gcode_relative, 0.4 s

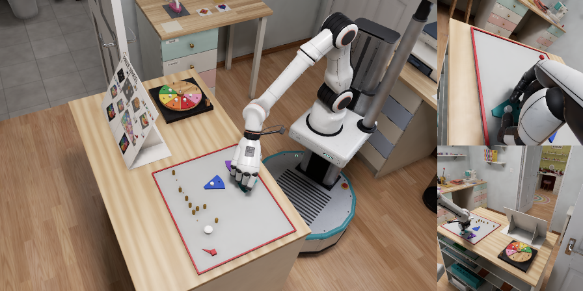R 561 -55 14, 3 1 -100, 86 50 3, 11, tips 24 43 155, 25 89 156, 9 62 105, -14 57 93, -30 56 84. Base. Camera 1360 394 1267, -52 -40 -75, -65 75 5

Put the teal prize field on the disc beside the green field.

G91 G1 X-0.2 Y0.5 Z-6.2 A0.0 B0.0 C0.0 S3.9
M100 (thumb) 0.2 4.9 0.1
M100 (index) 1.2 -6.4 0.3
